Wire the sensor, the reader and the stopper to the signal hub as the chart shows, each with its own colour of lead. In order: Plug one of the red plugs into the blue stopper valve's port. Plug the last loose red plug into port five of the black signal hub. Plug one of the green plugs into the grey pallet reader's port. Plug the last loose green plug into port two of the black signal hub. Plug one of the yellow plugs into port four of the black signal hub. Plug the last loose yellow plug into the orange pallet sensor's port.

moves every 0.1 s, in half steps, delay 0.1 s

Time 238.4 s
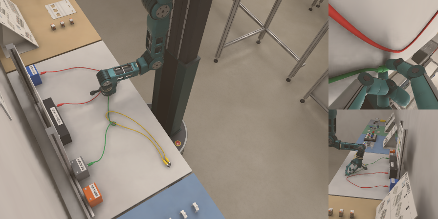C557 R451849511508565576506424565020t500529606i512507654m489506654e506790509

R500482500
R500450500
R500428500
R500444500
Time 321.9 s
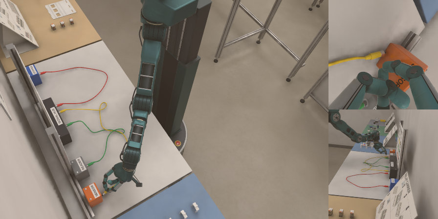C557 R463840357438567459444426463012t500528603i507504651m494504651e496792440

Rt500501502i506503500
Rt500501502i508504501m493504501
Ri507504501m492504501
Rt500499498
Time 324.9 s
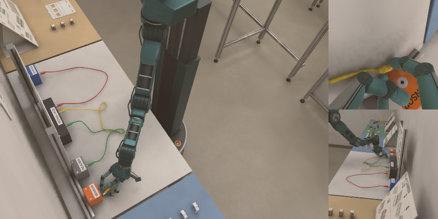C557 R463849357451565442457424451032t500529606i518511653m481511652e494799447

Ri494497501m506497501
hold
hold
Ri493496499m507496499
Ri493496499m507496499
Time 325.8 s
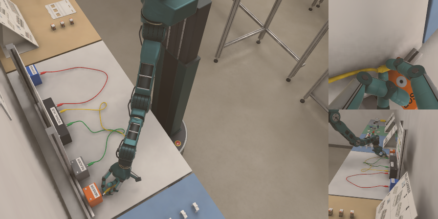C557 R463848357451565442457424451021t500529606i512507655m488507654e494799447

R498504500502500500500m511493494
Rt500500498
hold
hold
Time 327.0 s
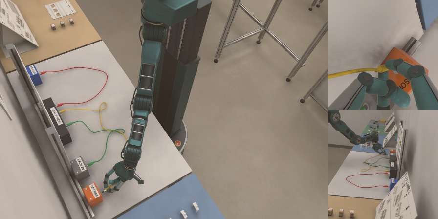C557 R465841358440567457445426461020t500529604i511506654m489506655e497794442

R493492495500510500500
hold
hold
R496498501
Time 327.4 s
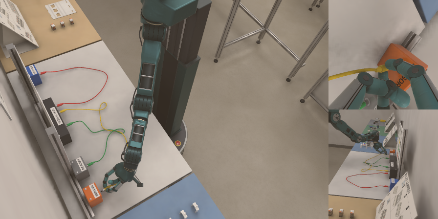C557 R464840358438567459444426464020t500529605i511506654m489506655e497792440

R494498499
hold
hold
hold
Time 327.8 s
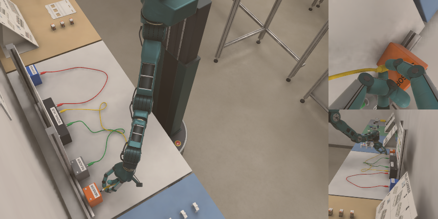C557 R463840358438567459444426464020t500529604i511506654m489506655e497792440

R491500494
R481500487
R484498489
hold
hold
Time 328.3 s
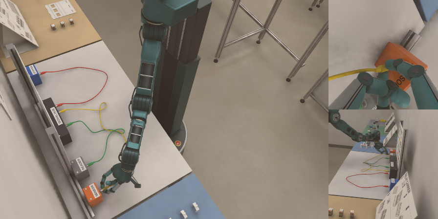C557 R462840356438567460444426463020t500529604i511506654m489506654e496790438

hold
Rt500499498i506504500m496503500
Ri506503500m494503500
hold
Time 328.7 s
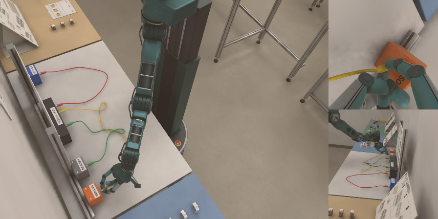C557 R461840356438567459444426464022t500529603i513507653m488507654e495789438

Ri505503500m495503500
Ri502501499m498501499
Rt500500501
hold
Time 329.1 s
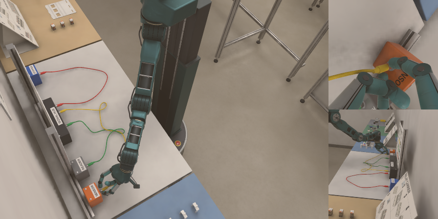C557 R460840356438567459444426464029t500528603i517510653m483510654e495789438

Rt500501502m500500499
Rt500501502
Rt500501502
Rt500500502
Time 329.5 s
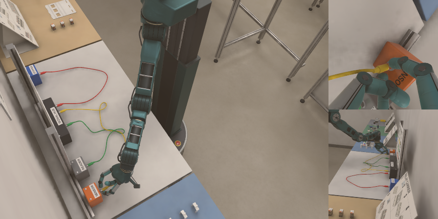C557 R461840356438567459444426464029t500529605i517510653m483510653e495789438

Rt500500501
R502502502
R509504506502500498500
R517504515503500495500
R522504518503500495500
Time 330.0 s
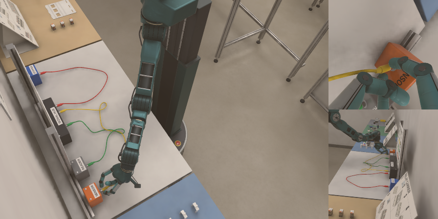C557 R462840357438568460443426463029t500529606i517510653m483510652e496790439

R522506518
R512504510502500498500
hold
R498500500
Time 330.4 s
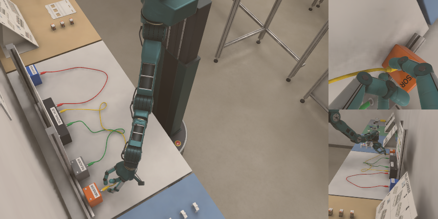C557 R465841359440570461441428462029t500529606i517510653m483510652e497793441

hold
Ri491495500m508495500
hold
Ri491495500m509495500
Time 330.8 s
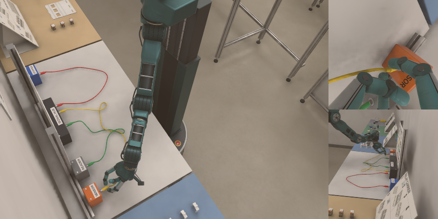C557 R465841360440570461441428462022t500529606i512507653m488507653e497793441

hold
Ri493496498m507496498
Ri490494496m510494496
Ri488493495m513493495
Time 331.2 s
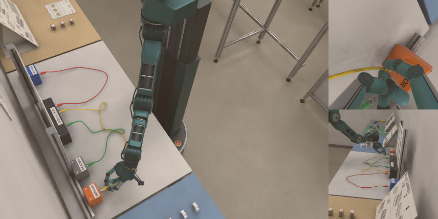C557 R466841360440570461441428462019t500529606i510506654m490506654e497793441

Rt500500499i486492493m515491493
Ri485491490m517490490
Ri486492491m516491490
hold
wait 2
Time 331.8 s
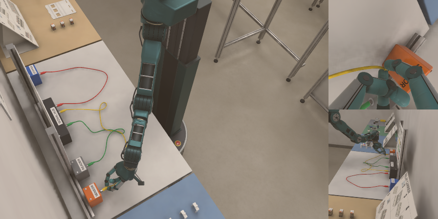C557 R466841360440570461441428462017t500529605i509505654m491505655e497793441

R499496496
R496494491
R491494487
R484498489t500500499i497498498m502499498
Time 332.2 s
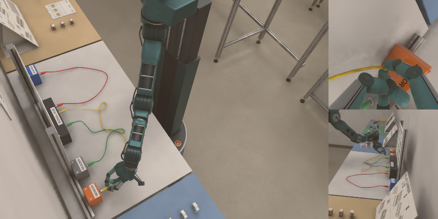C557 R466841359440570461441429462017t500529605i509505654m491505654e497792440

R479498488i495497496m503498496
R477498486i493496494
Rt500500501i491495493m505497495
Ri488493494m507496496
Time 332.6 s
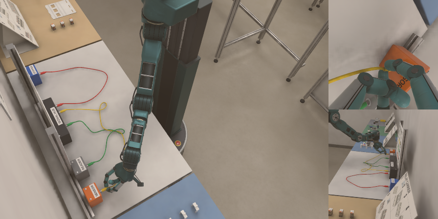C557 R465840358440570461441429462018t500529604i510506653m491505652e496790439

R491500496t500500502i487492494m509495497
R498498498
R502500502
R505500505
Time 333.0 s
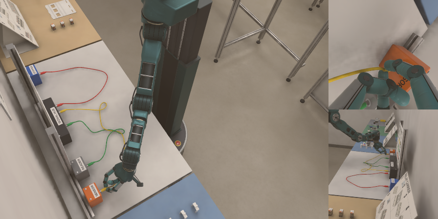C557 R464840358440570461441429462017t500529606i509505653m490506653e496790439

R505500505
Rt500500498i496498499m504497499
Ri494497497m507496497
R504500501t500500499i492495496m509495496
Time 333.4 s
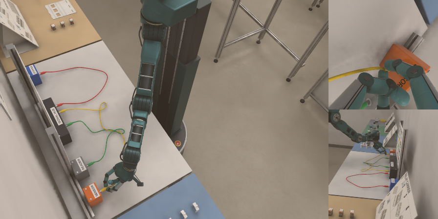C557 R465840358440570461441428462018t500529606i510506654m490506654e497792440

Ri489494494m512493494
Rt500500501i501501497m500500497
Rt500500501i508505499m492505499
Rt500500501
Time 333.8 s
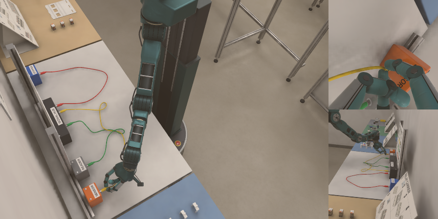C557 R465840358440570461441428462018t500530605i510506654m490506654e497792440

R500498502i511506501m490506500
Rt500500499i505503501m495503501
Rt500499498i501501500m498501500
hold
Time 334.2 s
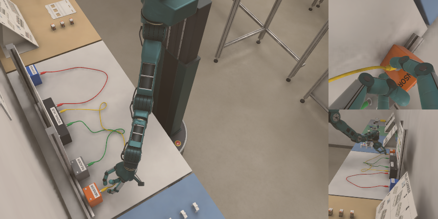C557 R465840359440570461441428462033t500530606i520512653m481511653e497792440

hold
hold
Rt500501501
Rt500501502
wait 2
R507478505
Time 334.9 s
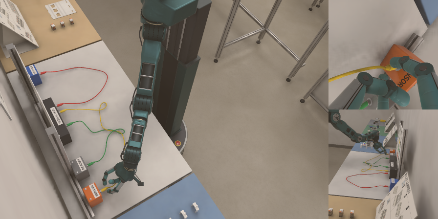C557 R465840359440570461441428462033t500530606i519511653m481511653e497792440

R520460508
R545458510
R567468509
R583478508
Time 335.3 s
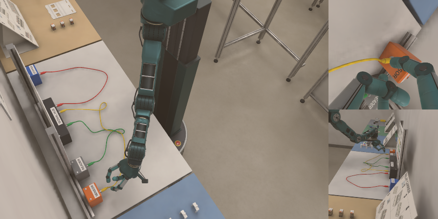C557 R474833360440570461441428462033t500530606i519511653m481511653e501793441

R589484509
R591486509
R593486508
R591486507
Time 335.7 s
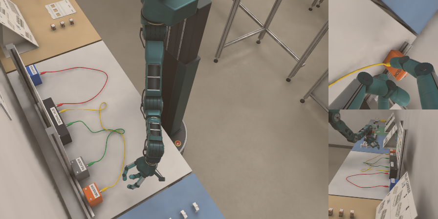C557 R492830362440570461441428462033t500530606i519511653m481511653e511794441

R585486506
R554490504
R521496502
hold
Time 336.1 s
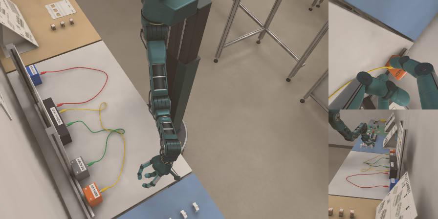C557 R504828363440570461441428462032t500530606i519511653m481511653e517793441

hold
hold
hold
hold
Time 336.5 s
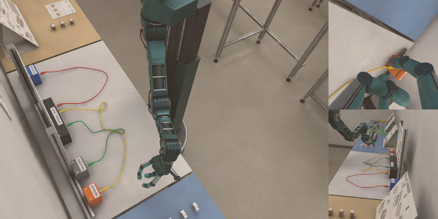C557 R504828363440570461441428462033t500530606i519511653m481511653e517793441

hold
hold
hold
hold
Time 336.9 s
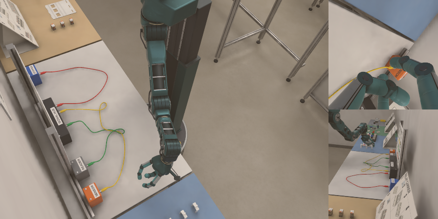C557 R504828363440570461441428462033t500530606i519511653m481511653e517793441

hold
hold
hold
hold
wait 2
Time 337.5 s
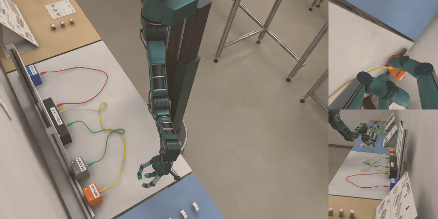C557 R504828363440570461441428462032t500530606i519511653m481511653e517793441

done
